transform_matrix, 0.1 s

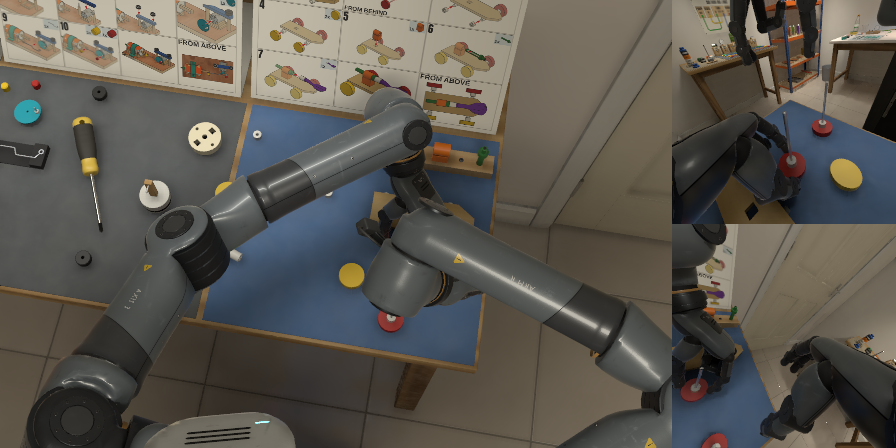R 434 -158 155, 0 0 -100, 65 -76 0, 79, tips 17 -1 124, 28 94 125, 6 95 125, -13 40 67. L 509 -75 27, -41 20 -89, 37 93 3, 22, tips 18 -19 123, 26 -71 125, 6 -44 68, -13 -42 61. Camera 51 -93 1289, 35 9 -93, 25 -97 0
right matrix: 0.764 0.645 0.003 0.434 0.645 -0.764 -0.001 -0.158 0.002 0.003 -1.000 0.155; gripper: 0.079; thumb: 0.017 -0.001 0.124; index: 0.028 0.094 0.125; middle: 0.006 0.095 0.125; ring: -0.013 0.040 0.067
left matrix: -0.830 0.375 -0.412 0.509 0.319 0.926 0.200 -0.075 0.457 0.034 -0.889 0.027; gripper: 0.022; thumb: 0.018 -0.019 0.123; index: 0.026 -0.071 0.125; middle: 0.006 -0.044 0.068; ring: -0.013 -0.042 0.061

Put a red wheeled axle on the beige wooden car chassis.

right matrix: 0.764 0.645 0.003 0.434 0.645 -0.764 -0.001 -0.158 0.002 0.002 -1.000 0.154; thumb: 0.017 -0.001 0.123; middle: 0.006 0.094 0.125
left matrix: -0.825 0.375 -0.423 0.509 0.320 0.927 0.197 -0.076 0.466 0.027 -0.885 0.024; gripper: 0.007; thumb: 0.018 -0.024 0.123; index: 0.025 -0.067 0.124
